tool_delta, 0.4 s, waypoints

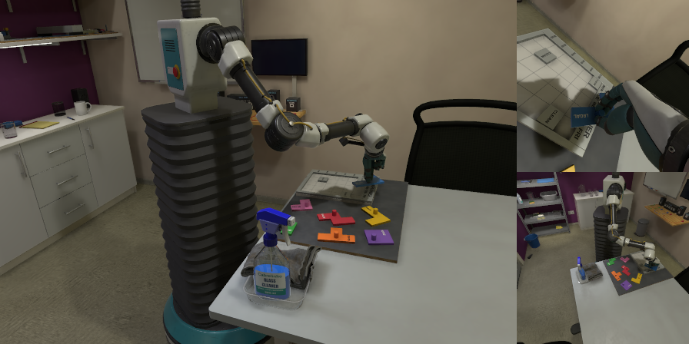R 380 576 1278, 1 100 2, 31 -2 95, 6, tips 15 36 124, 23 58 126, 6 57 125, -10 43 56, -22 41 51. Base. Camera 664, -2 38 92, 100 5 0

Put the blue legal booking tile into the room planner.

R505501499500501464494t501510497i499493498m500495499r500499500l500500500 B500500500
